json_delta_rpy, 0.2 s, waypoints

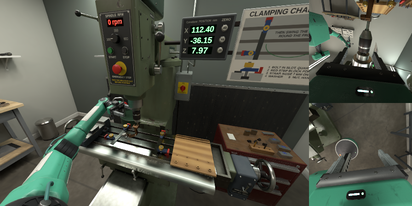R 393 -422 380, 0 0 -100, 0 -100 0, 110. L 570 524 215, 4 -100 -2, 100 4 6, 79. Base. Head 32 24. Camera 132 50 551, 77 48 -41, 53 -85 0

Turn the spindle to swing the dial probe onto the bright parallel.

{"right": {"position": {"x": 0.1, "y": 0.0, "z": 0.0}}, "left": {"position": {"x": 9.8, "y": -10.9, "z": 12.5}, "rotation": {"roll": -11.2, "pitch": 1.8, "yaw": -0.7}}, "base": {"forward": 0.0, "left": 0.2, "turn_left": 0.0}}
